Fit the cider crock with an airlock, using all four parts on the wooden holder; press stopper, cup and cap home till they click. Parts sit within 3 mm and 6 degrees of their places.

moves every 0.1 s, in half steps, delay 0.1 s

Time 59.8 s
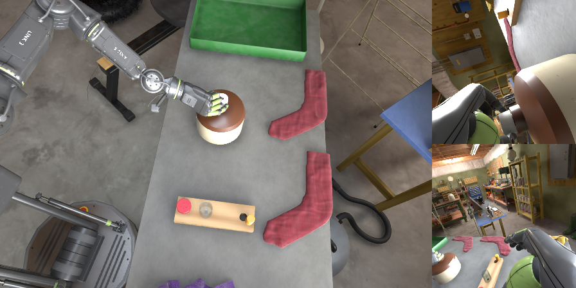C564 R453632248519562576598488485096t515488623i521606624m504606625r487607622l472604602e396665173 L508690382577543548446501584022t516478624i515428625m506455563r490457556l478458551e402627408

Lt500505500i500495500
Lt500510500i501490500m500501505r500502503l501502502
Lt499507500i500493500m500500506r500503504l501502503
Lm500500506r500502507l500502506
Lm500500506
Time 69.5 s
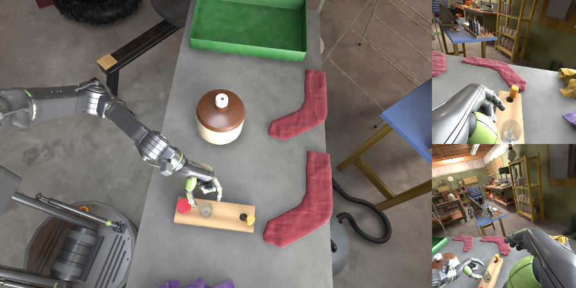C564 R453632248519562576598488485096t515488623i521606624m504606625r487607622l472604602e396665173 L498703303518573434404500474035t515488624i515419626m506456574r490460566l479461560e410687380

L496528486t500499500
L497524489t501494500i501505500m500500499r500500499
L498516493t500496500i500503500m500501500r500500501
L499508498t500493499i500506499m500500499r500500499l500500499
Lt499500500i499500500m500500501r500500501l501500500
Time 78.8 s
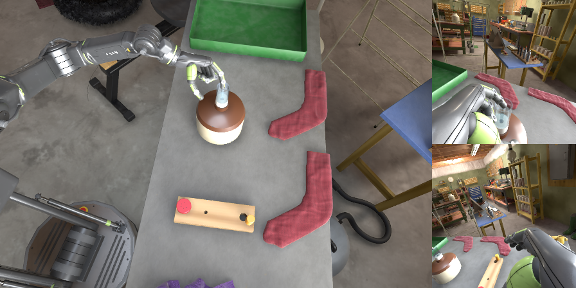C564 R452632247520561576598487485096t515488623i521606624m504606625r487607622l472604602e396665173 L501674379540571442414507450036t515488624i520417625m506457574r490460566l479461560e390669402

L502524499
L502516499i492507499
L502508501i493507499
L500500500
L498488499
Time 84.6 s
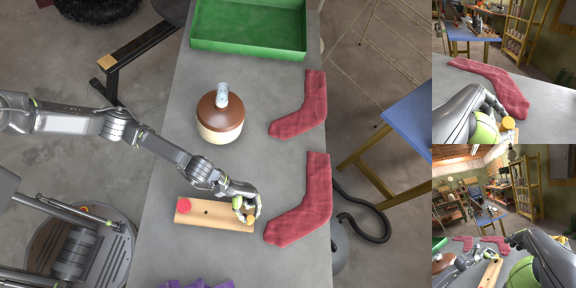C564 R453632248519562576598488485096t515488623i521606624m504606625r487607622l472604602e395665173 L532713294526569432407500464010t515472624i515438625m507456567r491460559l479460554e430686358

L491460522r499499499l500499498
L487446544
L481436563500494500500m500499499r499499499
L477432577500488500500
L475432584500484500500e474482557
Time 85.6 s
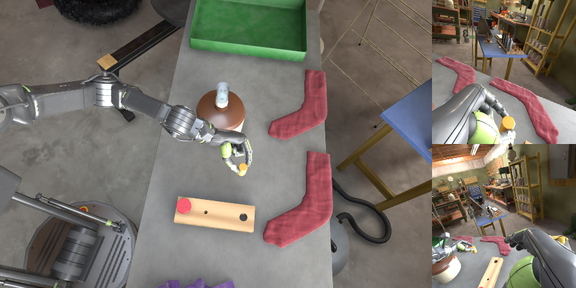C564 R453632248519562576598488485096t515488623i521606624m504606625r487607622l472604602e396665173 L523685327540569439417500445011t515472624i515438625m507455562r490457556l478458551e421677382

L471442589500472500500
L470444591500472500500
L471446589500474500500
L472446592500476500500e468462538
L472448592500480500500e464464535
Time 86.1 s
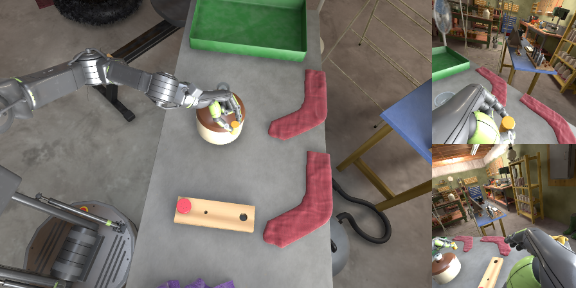C564 R453632248519562576598488485096t515488623i521606624m504606625r487607622l472604602e396665173 L517670353555568452434500425011t515472624i515438625m507455562r490457556l478458551e412667395

L472452594500484500500e460466534
L473462590500490500500e461480526
L476472580
L482488559502498501500
L488504534
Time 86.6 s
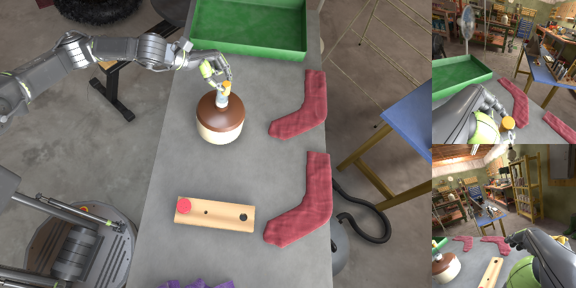C564 R453632248519562576598488485096t515488623i521606624m504606625r487607622l472604602e395665173 L510660378560568459444500417011t515472624i515438625m507455562r490457556l478458551e402660403

L494508513
L497502503
hold
hold
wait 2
L497496497
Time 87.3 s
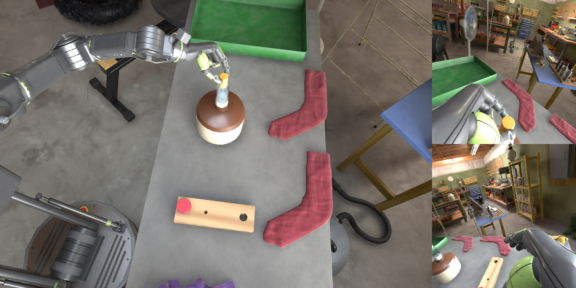C564 R453632248519562576598488485096t515488623i521606624m504606625r487607622l472604602e395665173 L509661383561569460445500417011t515472624i515438625m507455562r490457556l478458551e400663403

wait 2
L499502498
L499508498498500499500
L499516498
L498522499
L498526499
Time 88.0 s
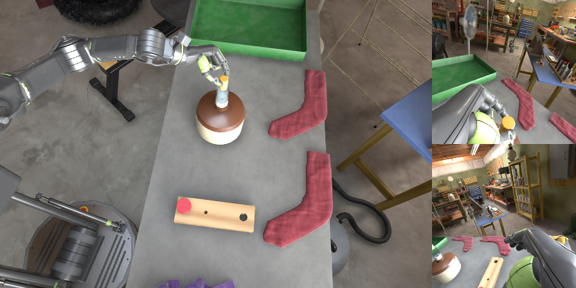C564 R453632248519562576598488485096t515488623i521606624m504606625r487607622l472604602e395665173 L509663383561568459444499417011t515472624i515438625m507455562r490457556l478458551e399664402

L496526499
L496518499
L498512499
hold
hold
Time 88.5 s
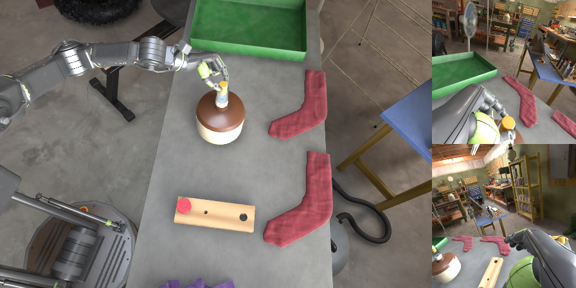C564 R453632248519562576598488485096t515488623i521606624m504606625r487607622l472604602e395665173 L509670383561568459444499417011t515472624i515438625m507455562r490457556l478458551e398667401

Lt501489497i502510497
Lt500496499i500503499
Lt500501500i500499500
Lt500503500i500497500
Lt500505500i500495500
hold
Lt500501500i500496500m500501503r500501502l500501501
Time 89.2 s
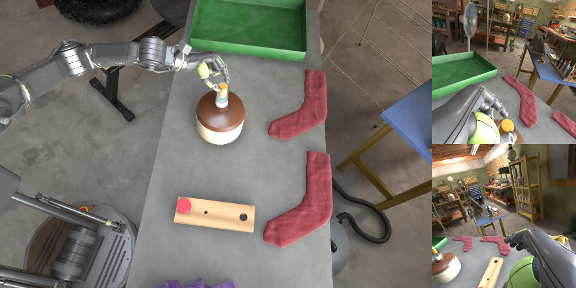C564 R453632248519562576598488485096t515488623i521606624m504606625r487607622l472604602e395665173 L509670383561568459444499417017t515476624i515434625m507455562r490457556l478458551e398667401

Li500497500m500502507r500504504l501503503
Lm500502507r500501505l501502505
Lm500501507r500501503
Lm499500505r500499504l500500502
Lm500500502r500499503l500500502
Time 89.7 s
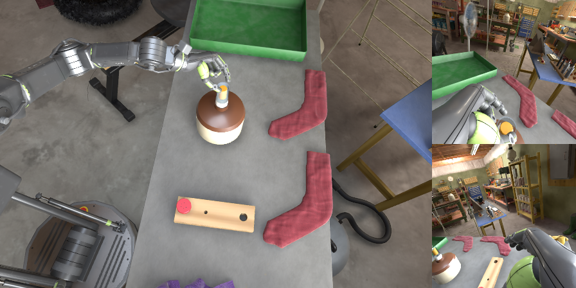C564 R453632248519562576598488485096t515488623i521606624m504606625r487607622l472604602e395665173 L509670383561568459445499417018t515476624i515430625m507457571r490459561l479461556e398667401

Lm500499502r500499503
Lr500500502l501500502
L497486497
L495474494r500501501l500500502
L488466478r500501501
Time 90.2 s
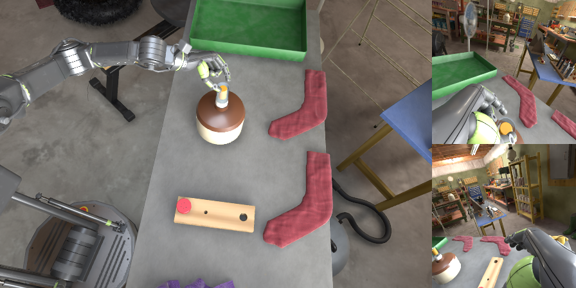C564 R453632248519562576598488485096t515488623i521606624m504606625r487607622l472604602e395665173 L509669383561568459445499417018t515476624i515430625m507456574r490459565l479461558e398667401

L478470454t500507500i500494500l500500501
L469488430502504501500t500515500i500486500r500501501
L462508411502510501500
L461526407502518501500t500508500e492524491
L461536407501526502500e488526490
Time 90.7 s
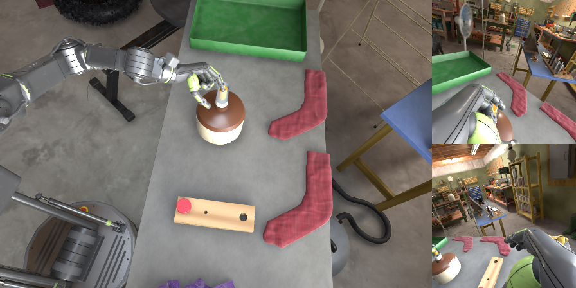C564 R453632248519562576598488485096t515488623i521606624m504606625r487607622l472604602e395665173 L502666366559569457440500420038t515489624i515417625m507456574r490460566l479461559e399666402

L463542409501532502500
L466542412504536501500
L469546415504540501500
L470546420503540503500
L471550422503538503500
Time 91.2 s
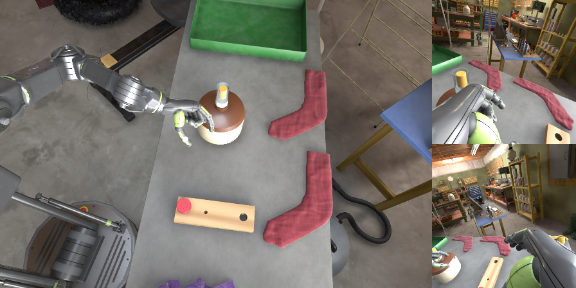C564 R453632248519562576598488485096t515488623i521606624m504606625r487607622l472604602e395665173 L493679342541571443418501443040t515491624i515416625m507456574r490460566l479461559e395671400

L473552423502538501500
L473556423502538501500e505516489
L473562423503534503500e511522485
L475570424503530503500e511532476
L478574429502524501500
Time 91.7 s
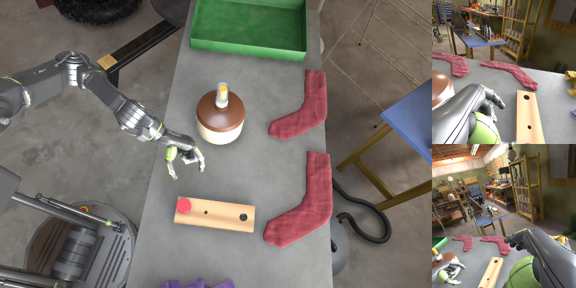C564 R453632248519562576598488485096t515488623i521606624m504606625r487607622l472604602e396665173 L484695320518573435404500473040t515491624i515416625m507456574r490460566l479461559e396674398

L481572438500514500500
L485564452500506500500
L492548470
L496528486
L497512495
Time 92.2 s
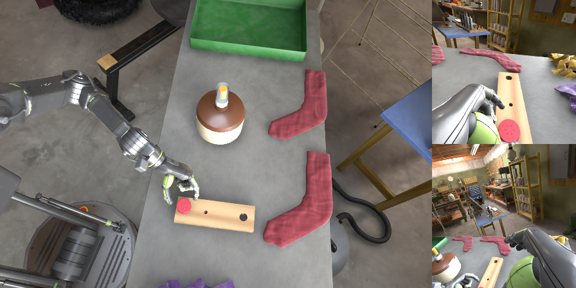C564 R453632248519562576598488485096t515488623i521606624m504606625r487607622l472604602e396665173 L481712307512574433401500483040t515491624i515416625m507456574r490460566l479461559e396685389

hold
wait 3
L500498500
L499498502
L499498502
hold
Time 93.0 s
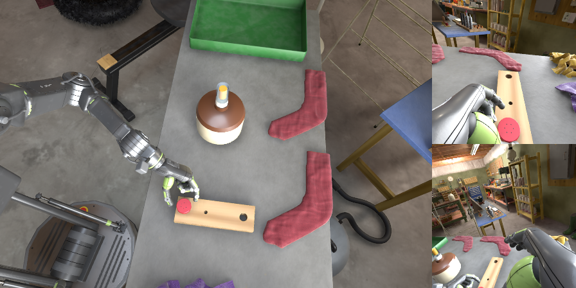C564 R453632248519562576598488485096t515488623i521606624m504606625r487607622l472604602e395665173 L481713307512574433402500483040t515491624i515416625m507456574r490460566l479461559e396686388

hold
hold
L499502498
L499510496
L498520493
L498526491t500499500i500501500
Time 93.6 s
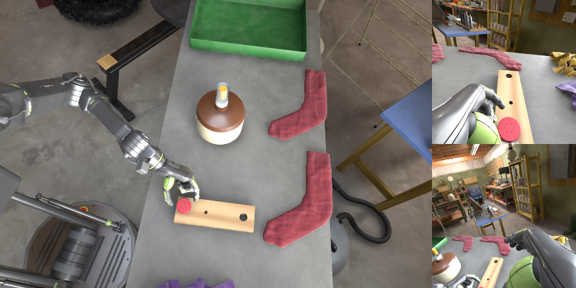C564 R453632248519562576598488485096t515488623i521606624m504606625r487607622l472604602e395665173 L481714307512574433402500483040t515491624i515416625m507456574r490460566l479461559e395687388

L498524491t500494500i500506500r500500499
L497516495t500497500i500503500r500499500
L497506497t500493500i500506500r500500499
Lt500501500i500499500r500500501
Lt500501500
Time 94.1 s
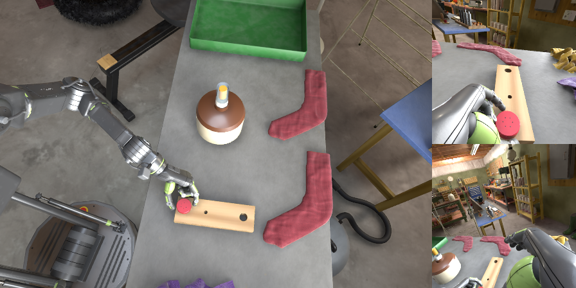C564 R453632248519562576598488485096t515488623i521606624m504606625r487607622l472604602e396665173 L481720305512574433401500483033t515486624i515420625m507456574r490460566l479461559e394689385

Lt500497500i500505500
Li500505500
Lt500495500
Lt499500500
Lt500495499i500506499r500500499
Lt501488498i501513498m500500497r500500497l501500498
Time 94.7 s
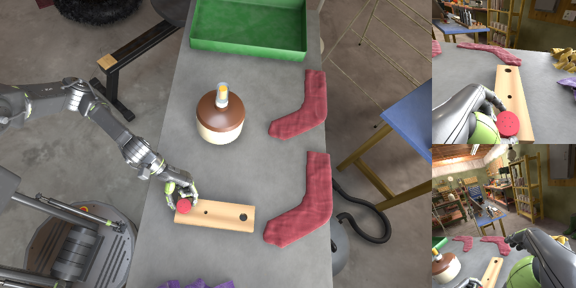C564 R453632248519562576598488485096t515488623i521606624m504606625r487607622l472604602e396665173 L481720305512574433402500483028t515483624i515424625m507456574r490460566l479461559e394689385

Lt502483497i502517497
Lt501484497m500500497r500500497l501500497
Lt501482497i501517496m500500497r500500497
Lm500500497r500500497l501500497
Lm500500497r500500497
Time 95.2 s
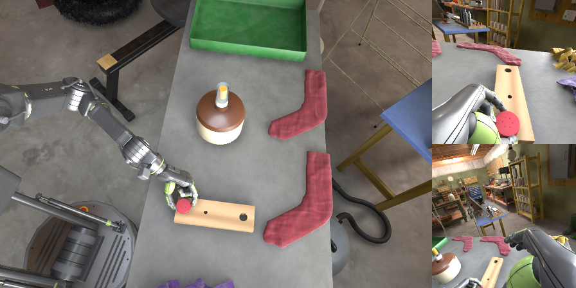C564 R453632248519562576598488485096t515488623i521606624m504606625r487607622l472604602e396665173 L481720305512574433402500483026t515482624i516426625m507456570r490460563l479461556e394689385

L498496499m500500497r500500497l500500498
L499486502m500500497l500500498
L501472504m500500497r500499497
L506450516
L509432532500498500500m500499498l500499499
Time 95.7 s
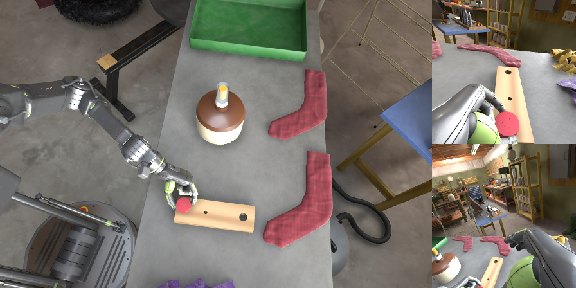C564 R453632248519562576598488485096t515488623i521606624m504606625r487607622l472604602e395665173 L481717306512573433402500483026t515482624i514426625m507456565r491460559l479461553e395688386

L515420548500490500500e511460533
L518416564500480500500r499499499l500499499
L520420571500474500500
L523424576500470500500
L523430576500464500500m500500499r500498499l500499499
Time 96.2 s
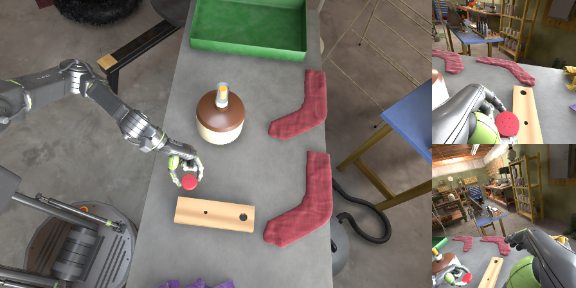C564 R453632248519562576598488485096t515488623i521606624m504606625r487607622l472604602e396665173 L487697320520574435405500470026t515482624i514426625m507455563r490459557l479460552e397678395

L523434576500462500500
L521438575498462499500e505490506
L522440578499462498500e510490503
L524444578500462500500e516486503
L525444583500460500500
